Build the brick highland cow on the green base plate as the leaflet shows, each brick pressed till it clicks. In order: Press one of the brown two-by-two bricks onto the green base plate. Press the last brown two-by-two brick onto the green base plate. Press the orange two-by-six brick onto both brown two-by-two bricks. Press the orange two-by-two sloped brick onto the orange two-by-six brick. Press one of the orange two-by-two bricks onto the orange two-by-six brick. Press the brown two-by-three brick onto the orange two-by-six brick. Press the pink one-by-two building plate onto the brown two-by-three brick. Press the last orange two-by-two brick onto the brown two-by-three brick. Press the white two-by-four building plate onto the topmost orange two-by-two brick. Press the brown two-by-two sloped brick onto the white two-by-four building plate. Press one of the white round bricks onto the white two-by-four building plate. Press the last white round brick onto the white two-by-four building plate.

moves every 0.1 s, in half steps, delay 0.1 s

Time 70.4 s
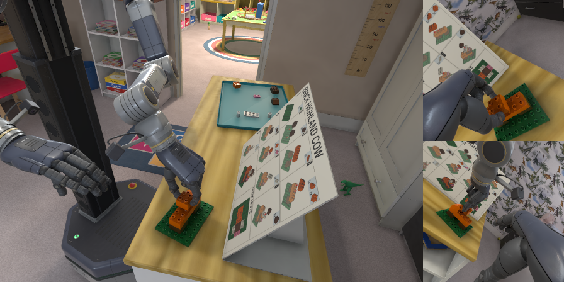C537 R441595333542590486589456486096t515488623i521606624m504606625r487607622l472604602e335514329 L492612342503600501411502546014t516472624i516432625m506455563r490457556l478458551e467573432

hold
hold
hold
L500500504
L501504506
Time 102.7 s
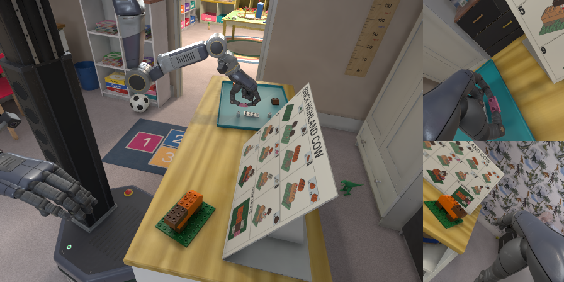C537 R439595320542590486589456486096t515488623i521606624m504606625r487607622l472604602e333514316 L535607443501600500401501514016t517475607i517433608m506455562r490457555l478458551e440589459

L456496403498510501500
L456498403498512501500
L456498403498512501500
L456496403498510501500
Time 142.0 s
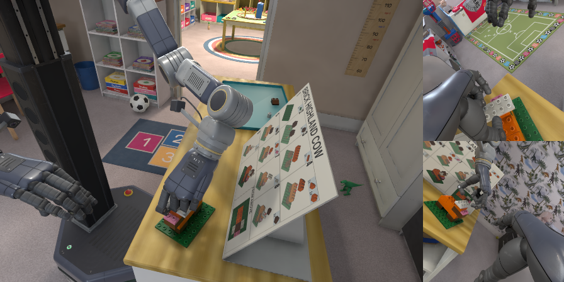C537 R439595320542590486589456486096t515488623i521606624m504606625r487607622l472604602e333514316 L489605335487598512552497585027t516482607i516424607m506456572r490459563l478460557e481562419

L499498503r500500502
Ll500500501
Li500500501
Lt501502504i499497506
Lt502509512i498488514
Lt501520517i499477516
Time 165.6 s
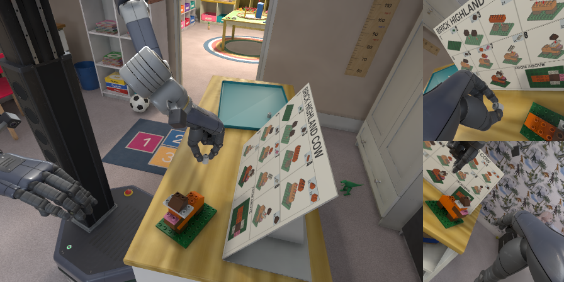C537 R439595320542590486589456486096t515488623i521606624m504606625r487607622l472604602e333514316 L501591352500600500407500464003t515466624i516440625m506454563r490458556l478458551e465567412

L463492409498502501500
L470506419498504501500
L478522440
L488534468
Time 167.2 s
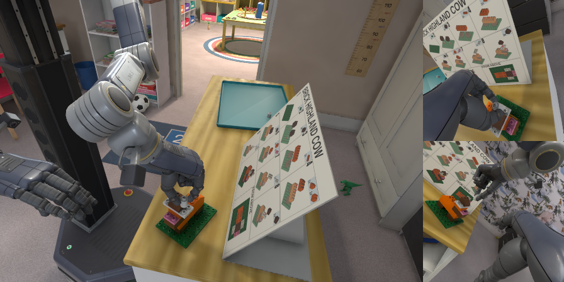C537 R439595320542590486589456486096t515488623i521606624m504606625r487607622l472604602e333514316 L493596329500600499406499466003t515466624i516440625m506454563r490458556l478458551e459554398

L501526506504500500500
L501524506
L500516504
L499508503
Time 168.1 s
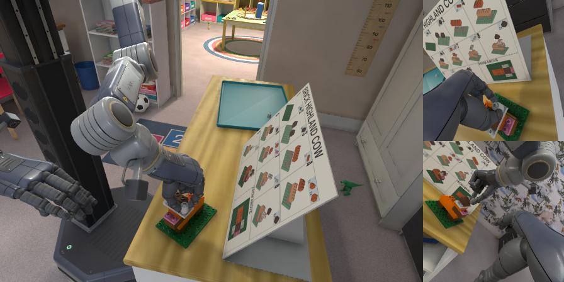C537 R439595320542590486589456486096t515488623i521606624m504606625r487607622l472604602e333514316 L493602330500600501406500466003t515466624i516440625m506454563r490458556l478458551e458555399

L498504505499500498500
L499502503
L499504503
L499504503t502488496r500499500
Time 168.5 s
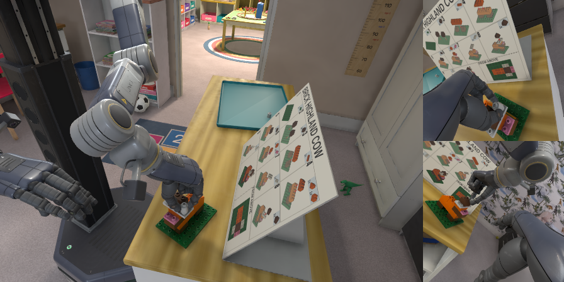C537 R439595320542590486589456486096t515488623i521606624m504606625r487607622l472604602e333514316 L493603330501600501406501466003t515466624i516440625m506454563r490458556l478458551e458556399

hold
hold
L499498503
L499496503
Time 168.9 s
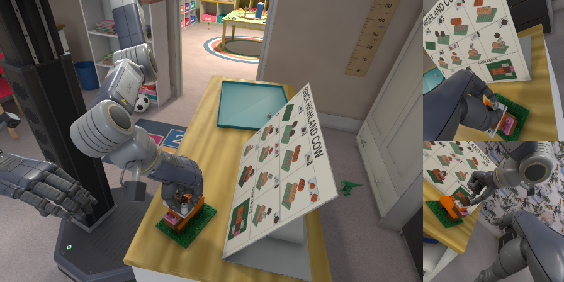C537 R439595320542590486589456486096t515488623i521606624m504606625r487607622l472604602e333514316 L493603330501600500406501466003t515466624i516440625m506454563r490457556l478458551e458556399

hold
L501498502
L499500503
L499504503
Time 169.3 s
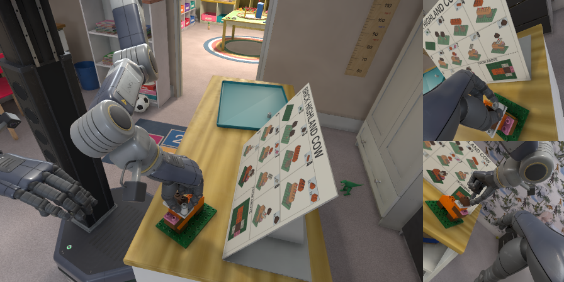C537 R439595320542590486589456486096t515488623i521606624m504606625r487607622l472604602e333514316 L493603330501600501406501466003t516466624i516440625m506454563r490457556l478458551e458555399

hold
hold
L499504503t501487496i502513496
L499508503t501486495i502514495
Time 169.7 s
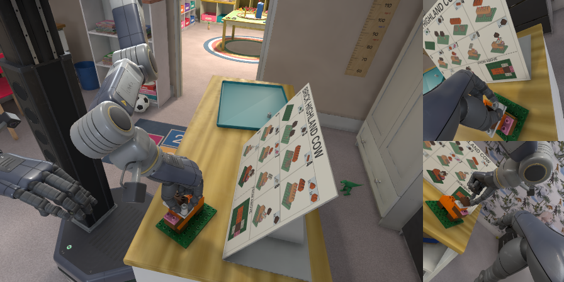C537 R439595320542590486589456486096t515488623i521606624m504606625r487607622l472604602e333514316 L493604330501600501406501466003t516466624i516440625m506454563r490457556l478458551e458555399

L499510503t502486495
L499508503
hold
hold
hold
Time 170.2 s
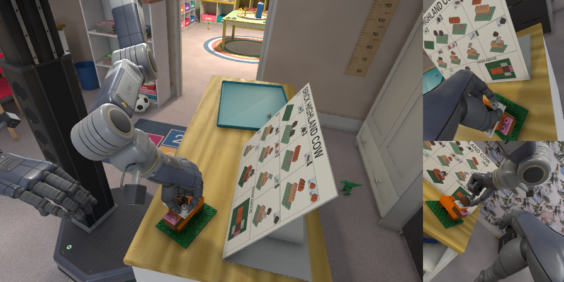C537 R439595320542590486589456486096t515488623i521606624m504606625r487607622l472604602e333514316 L493604330501600500406501466003t516465624i516440625m506454563r490457556l478458551e457555399

L499504503t501493498i501507498
L499502503t500501500i500501500
L499500503t500502500i500499500
Lt500503500i500497500
Lt500503500i500496500
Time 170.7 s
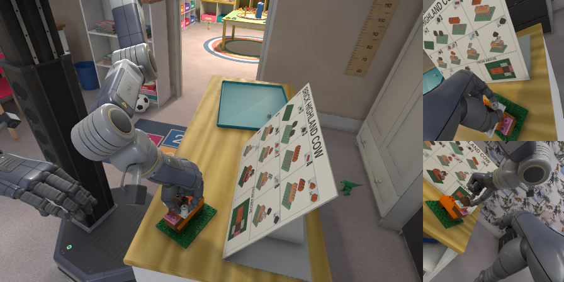C537 R439595320542590486589456486096t515488623i521606624m504606625r487607622l472604602e333514316 L493604330501600501406501466006t515468624i516439625m506454563r490457556l478458551e457555399

Lt500505500i499494500m500500502r500501502l500501501
Lt500505500m500503504r500500504l501502505
Lm500501504r500501504l500501504
L500494504i500499500m500501507r500502506l501502504
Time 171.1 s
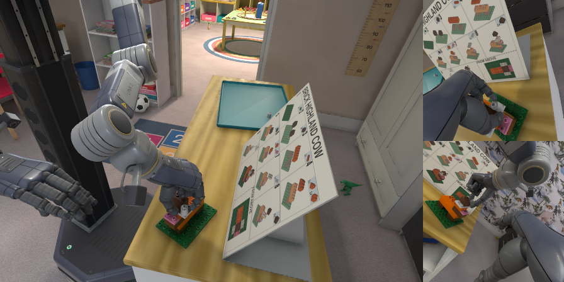C537 R439595320542590486589456486096t515488623i521606624m504606625r487607622l472604602e333514316 L493605330501600501406501466013t515473624i515433625m506456566r490458559l478460554e457555399

L500474504t500501501r500502505l500501504
L501454508500502500500m500499504r500501504l501501504
L508444529500508500500m500500502
L519446555500516500500m500500502r500500502e536544548
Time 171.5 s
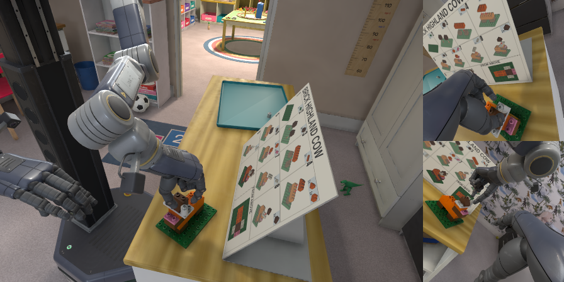C537 R439595320542590486589456486096t515488623i521606624m504606625r487607622l472604602e333514316 L494596332501600500405501469015t515474625i515432625m507456572r490459564l479461558e460558401

L528468581500522500500l500500501
L534494599500526500500m500500502
L536508604502530499500
L535512602502530499500
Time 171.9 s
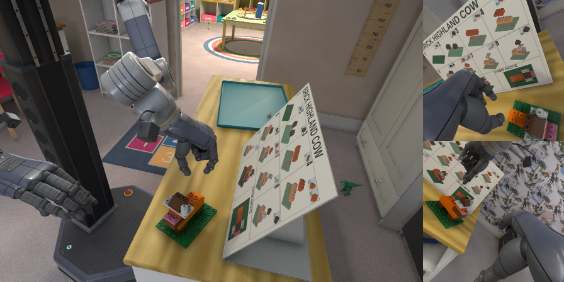C537 R439595320542590486589456486096t515488623i521606624m504606625r487607622l472604602e333514316 L501593352501600500401501488015t515474625i515432625m507456574r490460566l478461559e466573420

L533512601500528500500
L535512601500528500500
L535512602500530500500
L535514602500530500500
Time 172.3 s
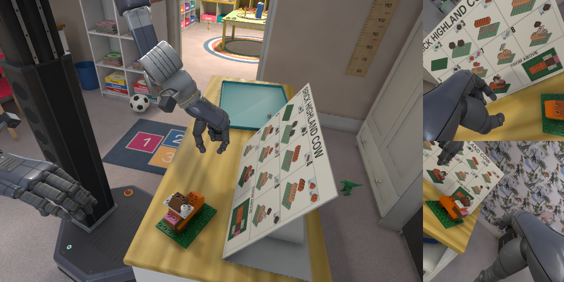C537 R439595320542590486589456486096t515488623i521606624m504606625r487607622l472604602e333514316 L509596374501600500401501510015t515474625i515432625m507456574r490459566l478461559e462584442

L535514602502530499500
L537514602502530499500
L537514602500528500500
L535514602500528500500
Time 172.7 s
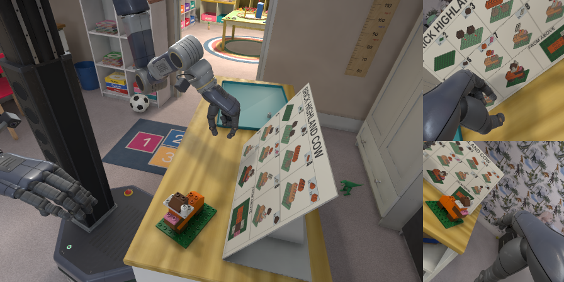C537 R439595320542590486589456486096t515488623i521606624m504606625r487607622l472604602e333514316 L517599396500600500405500532015t515474625i515432625m507456574r490459566l478461559e449589457

L539512601502530499500
L543514599502530499500
L548514597500530500500
L553514593500530500500
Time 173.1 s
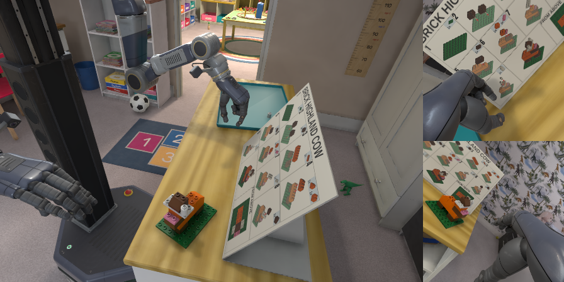C537 R439595320542590486589456486096t515488623i521606624m504606625r487607622l472604602e333514316 L527602418500600500415500552015t515474625i515432625m507456574r490459566l478461559e444589459

L558514588502530499500
L563514586502530499500
L569512584500530500500
L570512581500530500500
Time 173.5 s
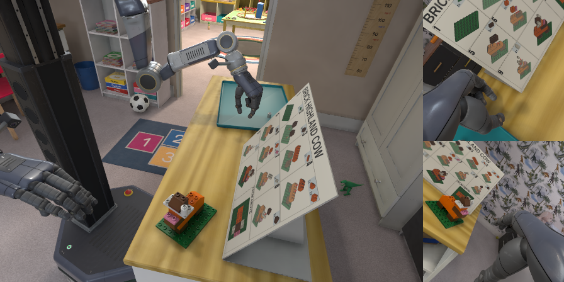C537 R439595320542590486589456486096t515488623i521606624m504606625r487607622l472604602e333514316 L541606437500600500429500570015t515474625i515432625m507456574r490459566l478461559e456587460

L570514581501530497500
L570514581501530497500e581468537
L569512579500530500500
L569514579502528499500
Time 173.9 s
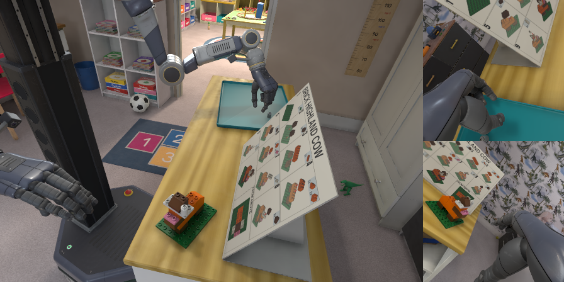C537 R439595320542590486589456486096t515488623i521606624m504606625r487607622l472604602e333514316 L557609454500600500447500585015t515474625i515432625m507456574r490459566l478461559e474580467

L563518571502526499500
L552522560500522500500
L534526544500516500500
L520528526501510497500
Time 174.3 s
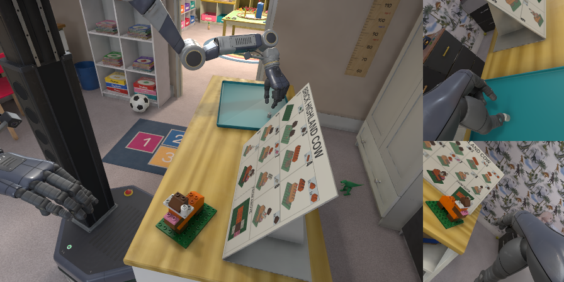C537 R439595320542590486589456486096t515488623i521606624m504606625r487607622l472604602e333514316 L569613468500600499462500592015t515474625i515432625m507456574r490459566l478461559e489568475

L507518512
hold
L497500499
hold
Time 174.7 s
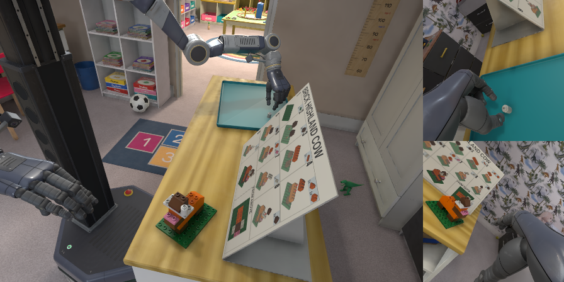C537 R439595320542590486589456486096t515488623i521606624m504606625r487607622l472604602e333514316 L570616469501600500464500593015t515474625i515432625m507456574r490459566l478461559e490567476

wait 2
L497498499
hold
L497500499
hold
